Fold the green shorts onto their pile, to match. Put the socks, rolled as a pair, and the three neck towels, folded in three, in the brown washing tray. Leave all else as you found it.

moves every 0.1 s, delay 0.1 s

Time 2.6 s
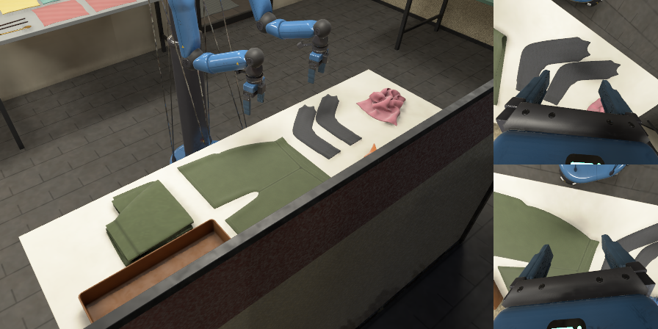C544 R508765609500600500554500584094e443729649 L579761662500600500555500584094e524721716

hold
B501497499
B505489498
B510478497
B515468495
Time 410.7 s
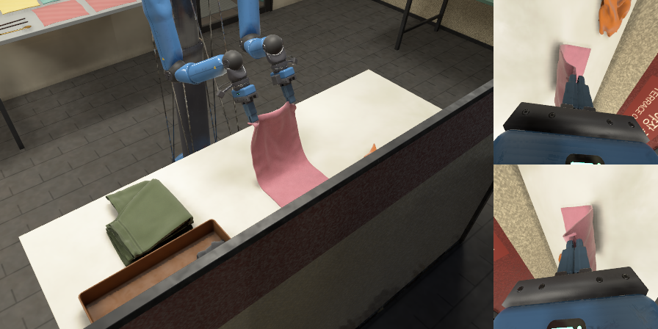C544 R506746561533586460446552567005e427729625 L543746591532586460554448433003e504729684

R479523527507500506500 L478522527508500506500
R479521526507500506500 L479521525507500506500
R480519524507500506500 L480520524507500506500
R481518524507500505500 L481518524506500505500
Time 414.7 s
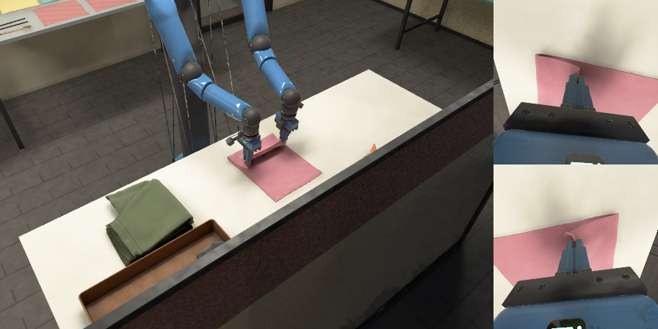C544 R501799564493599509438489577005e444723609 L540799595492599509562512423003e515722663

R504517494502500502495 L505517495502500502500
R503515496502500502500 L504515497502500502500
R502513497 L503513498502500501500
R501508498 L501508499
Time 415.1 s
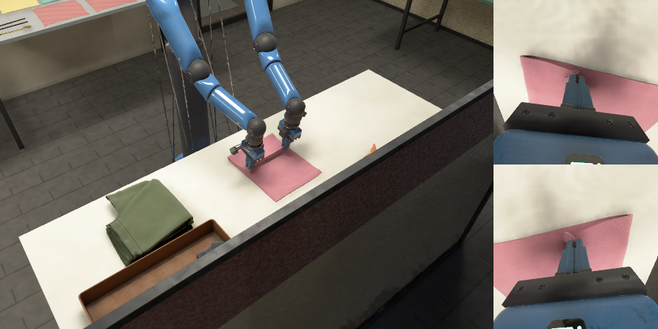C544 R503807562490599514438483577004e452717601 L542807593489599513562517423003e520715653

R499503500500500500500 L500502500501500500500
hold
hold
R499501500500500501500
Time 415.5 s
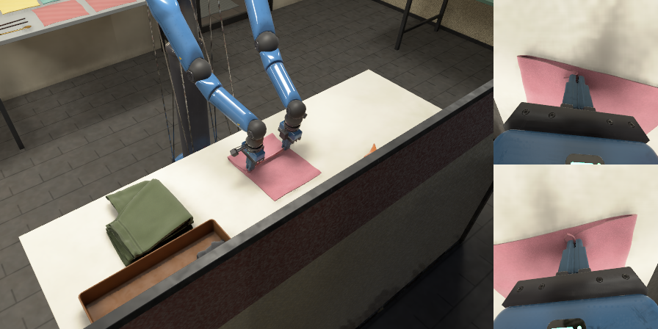C544 R503808561490599514438483577003e454715600 L542808593489598514562518423003e521713650

hold
hold
hold
R501500498500500500514 L501502499500500499515
R502501496500500500519 L503502498500500499519
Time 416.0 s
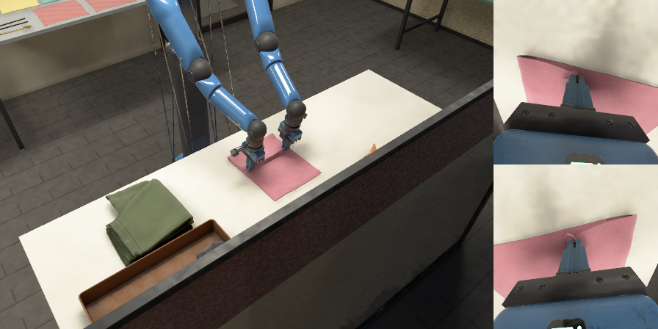C544 R503808561490599514438483577003e454715599 L542808593489598514562518423003e521713650

R503501495 L504502497
R503501496500500501528 L504502497500500500528
R504500496 L504501495
R503500496500500500526 L503500496500500500510
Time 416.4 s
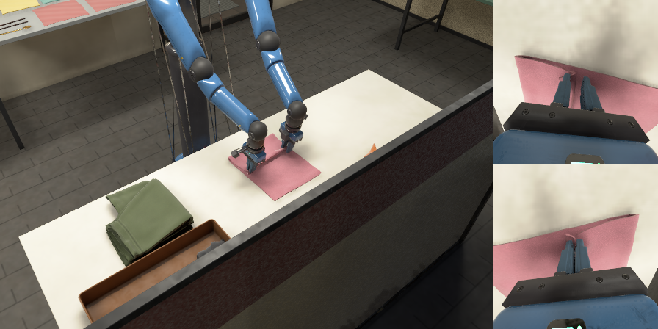C544 R504808560489598514438483576014e457712597 L544808591489598514562518423030e523711647

R503499496 L503499496
R503500497500500500506 L502500497500500500506
R503500497 L503500496
R503499496 L503500496
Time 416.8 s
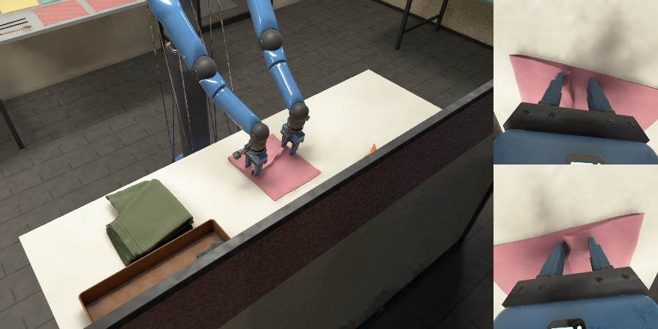C544 R506808558489598514438482576046e460709594 L545808590489598514562518423046e525706643

hold
R501500499
hold
hold
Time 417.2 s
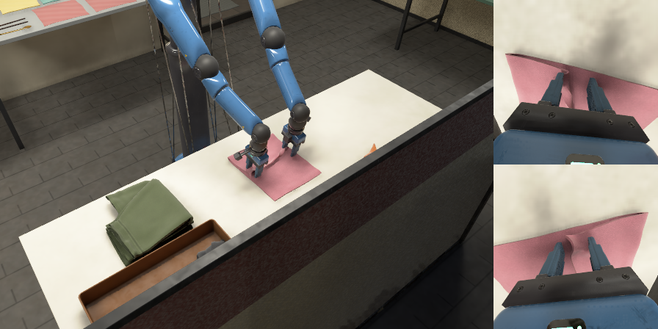C544 R506809557489598514438482576046e462707592 L546809588489598514562518423046e527702639

hold
hold
R501495500498500499500 L501495499499501498500
R500489500497500498500 L500489499497501497500
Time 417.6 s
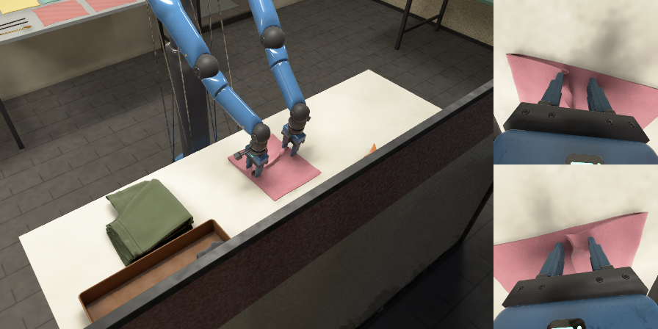C544 R506808557489598514438482576046e462706592 L546808589489598514562518423046e527702639

R499487502497501498500 L498487502496500497500
R500482501496501497500 L499482501496500497500
R501474498494500495500 L502474498495500496500
R503470495493500495500 L505470496494500495500
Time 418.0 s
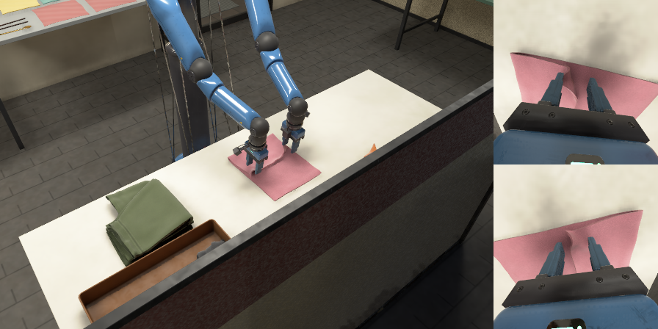C544 R507802557493599509438489578046e454715600 L546802588494599509562511422046e521714651

R504473493494500496500 L506473495494500495500
R504480493496500497500 L505480495496500497500
R502491496 L503491497498500499500
R501498499 L501498499
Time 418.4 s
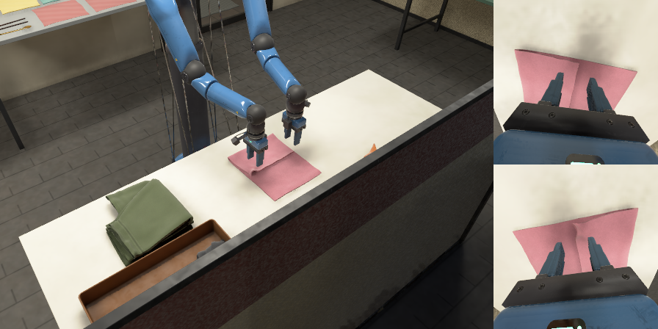C544 R508791554500600500438500578046e448720605 L548791586500600500562500422046e517719659

hold
hold
hold
hold
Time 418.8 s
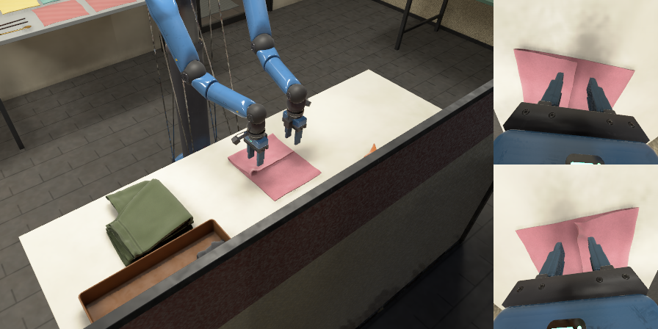C544 R509791554500600500438500578046e448720605 L548791586500600500562500422046e517719659

B503499500
B508498500
B515497501
B521497501
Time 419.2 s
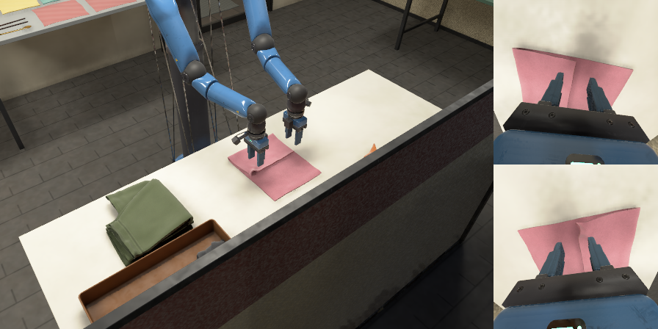C544 R509790553500600500438500578046e449720603 L549790584500600500562500422046e518719657

B525496501
B528495501
B530495502
B530495502
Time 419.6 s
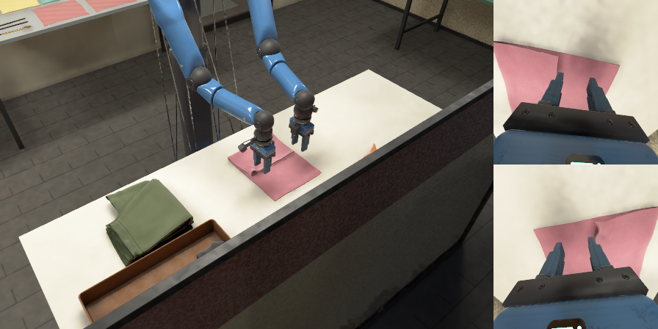C544 R516791542500600500437500578046e454720594 L556791574500600500563500422046e523719648

B528495501
B525495501
B521496501
B516497501
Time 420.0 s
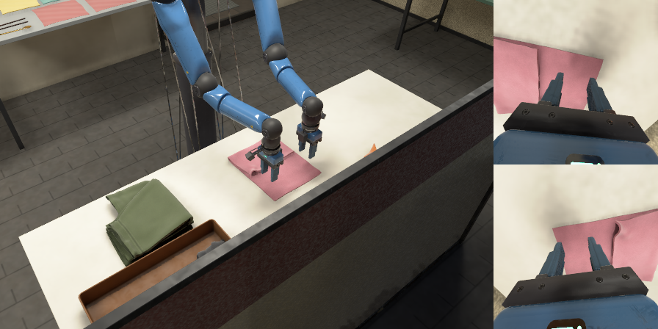C544 R522791531500600500437500578046e461720583 L562791564500600500563500422046e529719637

B511499500
hold
hold
hold
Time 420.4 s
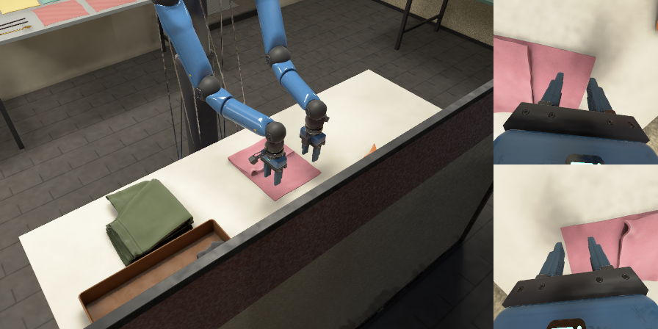C544 R524791528499600500437500578046e463720579 L564791560500600500563500422046e532719633

hold
hold
hold
hold
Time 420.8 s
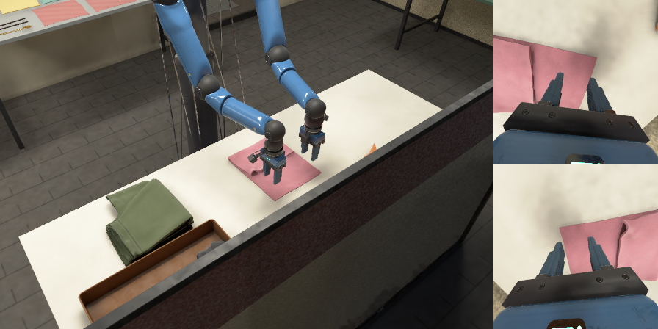C544 R524790529500600500437500578046e463720579 L563790561500600500563500422046e532719633

hold
hold
hold
R500502500 L500502500
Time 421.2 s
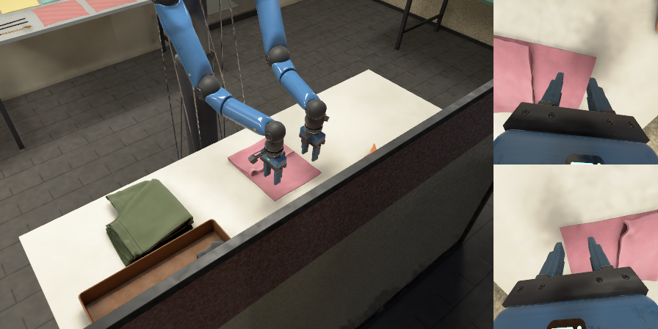C544 R524791529500600500437500578046e463720579 L564791561500600500563500422046e532719633

R500509500e500509500 L500509500e500509500
R500517500e500518500 L500517500e500518501
R500521500e500522500 L500522500e500522500
R500521500e500521500 L500521500e500521500
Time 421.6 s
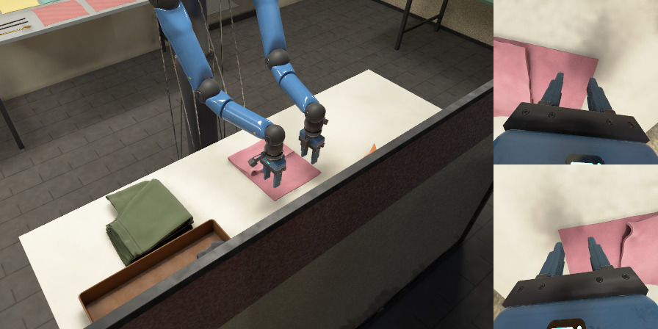C544 R524796529500600500437500578046e463724579 L564796561500600500563500422046e532723633

R500516500e500519500 L500516500e500519500
R500508500e500511500 L500507500e500511500
hold
hold
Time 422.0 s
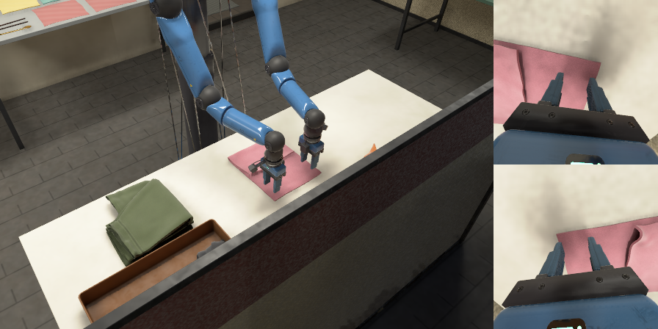C544 R524802528500600500437500578046e463731579 L564802561500600500563500422046e532730633

hold
hold
R503501496 L507502497
R507502491 L514503493
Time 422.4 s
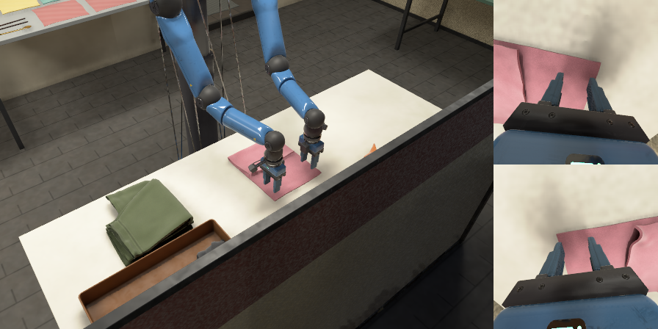C544 R524802528500600500437500578046e463731579 L564802561500600500563500422046e532730633

R509505489501500500500 L518506491501500501500
R509509489 L518509491
R506512492501500501500 L512512493
R503514497 L506514497500500500500
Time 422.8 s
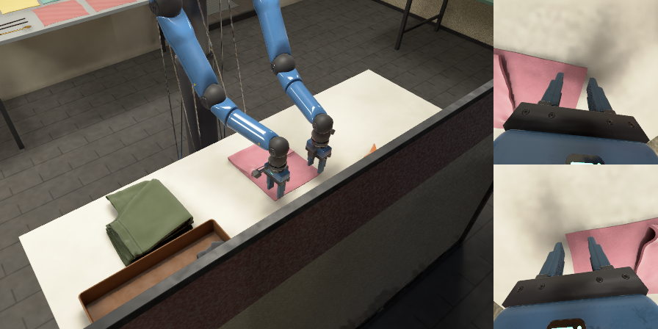C544 R528805524499600501437499578046e468727574 L571805557499600501563501422046e537725626

R501514500 L502515500
R500513501 L500513500
R499508500 L499508500
R500503500
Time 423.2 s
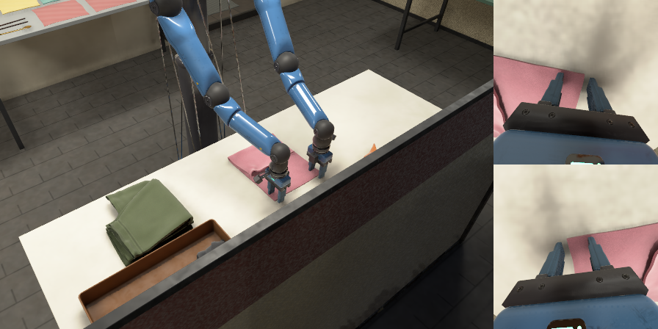C544 R528811523499600502437498578046e472723571 L572811556499600501563502422046e540721621

R500501500
hold
R500501500500500500495 L499502501500500500496
R499501501
R499501502500500500491 L498502502500500500491
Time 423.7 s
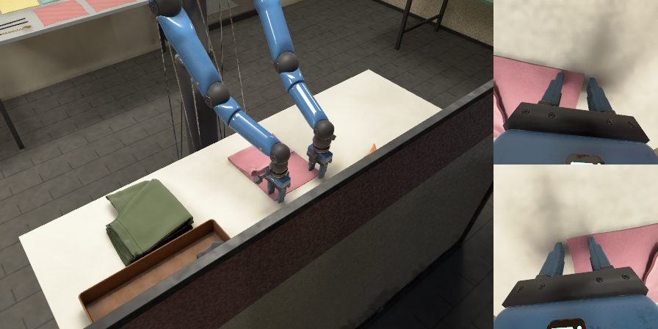C544 R528811523499600502437498578046e472723570 L572811556499600501563502422046e540720621

R498501502 L498502502
R498501502500500500492 L498502503500500500496
R498501502 L498502503
R498501502500500500496 L498502503501500500496
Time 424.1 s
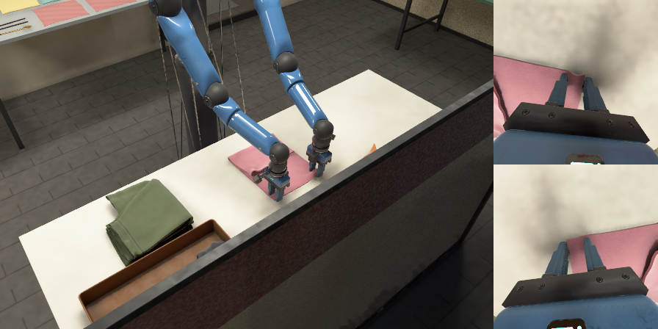C544 R528811524499600502437498578033e472724571 L572811557499600501563502422033e540721622

R498501503 L497502503
R498501503501500500495 L497502503500500500495
R498501503 L497502504500500501500
R498501502500500501496 L498502504501500501496
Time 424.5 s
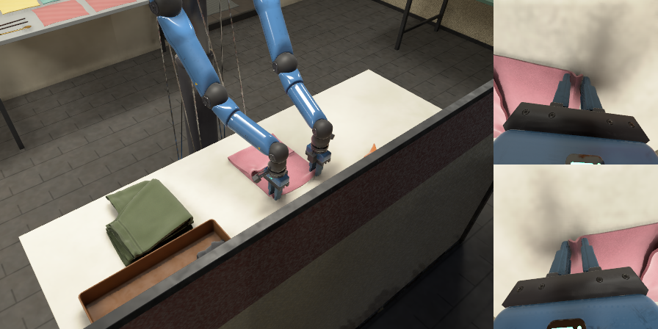C544 R527811525499600502437497578023e471725572 L571811558499600502563502422023e539722623

R498501502500500501500 L498502503
R498501502501500500496 L498502503501500500496
R498501502 L498502503
R497501503500500501492 L498502503501500501492
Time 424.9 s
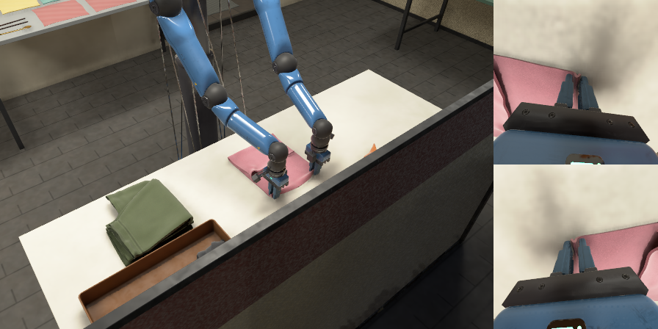C544 R526811526498600503437497578015e470725572 L570811559498600503563503422015e539723624

R497501503501500501492 L497502504501500501492
R498501502501500501500 L498502503
hold
hold
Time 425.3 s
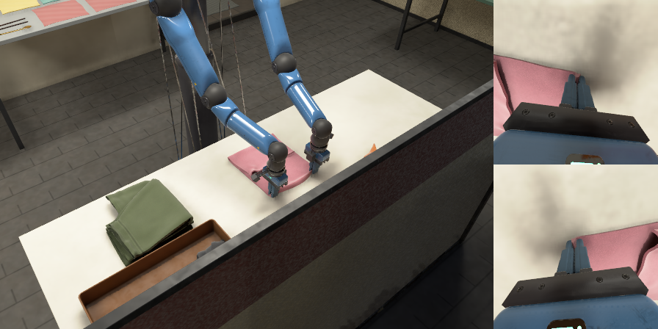C544 R526811527497600504437495578006e470726573 L570811559497600503563504422006e539723624

L499502502
hold
hold
R500496501 L498496503500500500500
R499489501499500499500 L497490505499500499500
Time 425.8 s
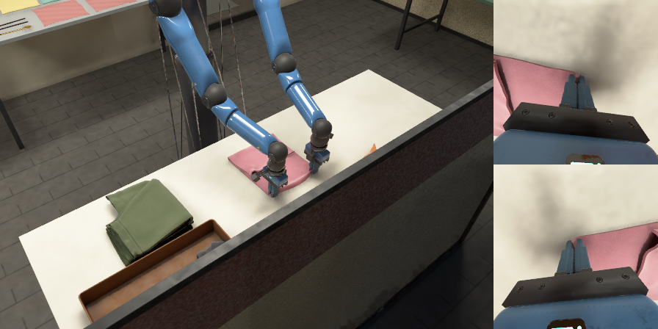C544 R526811527497600504437495578006e470726573 L570811560497600503563504422006e538723624

R498484502498500498500 L496485506
R497482503497500498500 L495482507498500499500
R495481505 L493481509498500499500
R494481507 L492481511499500499500
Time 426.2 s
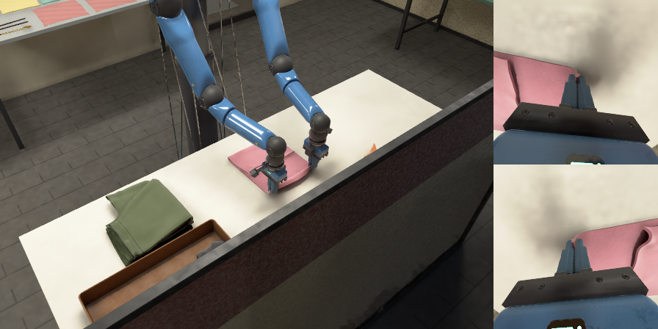C544 R525805527499600501437499578006e465729577 L568805562499600501563502422006e535729631

R491480511 L490480512
R488479515 L488479514
R486481518500501500500 L486481517
R484484520 L484483520
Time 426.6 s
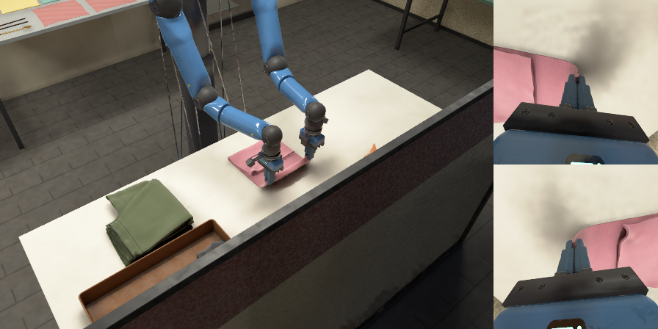C544 R521796532500600500437499578006e459734582 L564796567500600500563500422006e530733639

R482486523499500499500 L482485522500500499500
R481487524 L481487524499500499500
R479490525499500499500 L479490526499500499500
R479493526499500499500 L478493526499500499500
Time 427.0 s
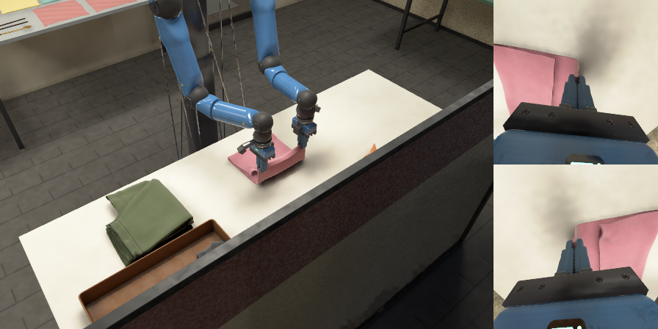C544 R513789542501600499437501578006e450738591 L556789577501600499563499422006e524738650

R479497527499500499500 L479497526499500499500
R479501526498500499500 L480501526498500499500
R479506525498500498500 L479506525498500498500
R480509525498500498500 L480509525498500498500
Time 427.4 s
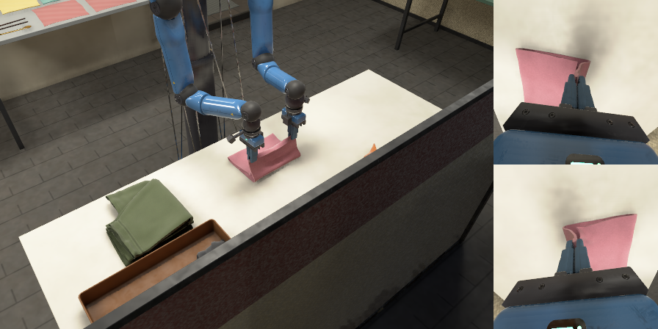C544 R504788553503600496438505578006e438741601 L547788588503600497563496422006e518741664

R481512523498500498500 L481512524498500498500
R483514521497500498500 L483514521497500498500
R484515519498500498500 L485514518
R486515517498500498500 L486515517498500499500
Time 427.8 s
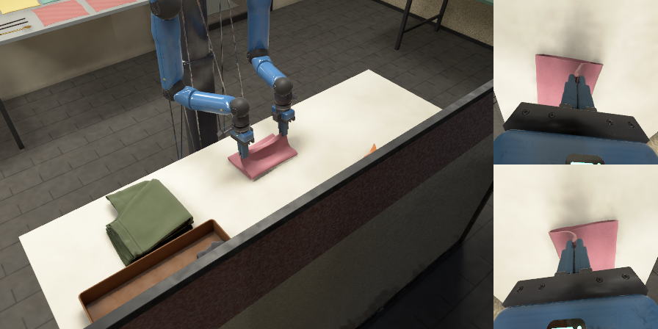C544 R496793563506600492438510578006e425741609 L539793598506600493563491423006e513741679

R488515515498500498500 L488516515497500498500
R489516513498500498500 L490516513497500498500
R491516511498500499500 L490516512498500499500
R492516510498500499500 L491515510499500499500
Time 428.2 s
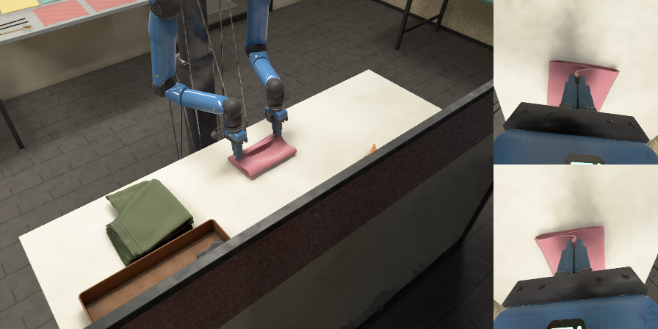C544 R490799570509599489438514577006e415740614 L533800605509599489562486423006e511740689

R494514509 L493514508499500499500
R495512507499500499500 L495512507498500499500
R497507503 L498507504
R498502501
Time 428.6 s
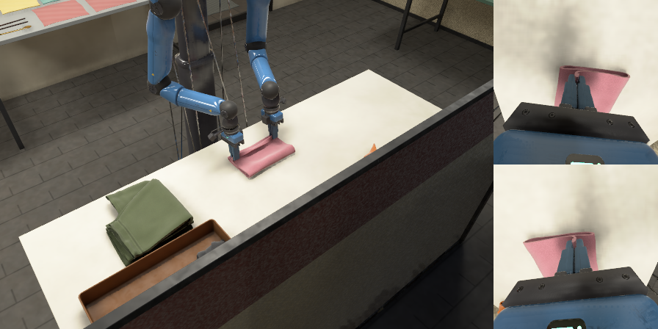C544 R487806574510599487438516577006e410739616 L530806609510599487562484423006e511739695

R500499500500500499500 L500500500
hold
hold
R500500500
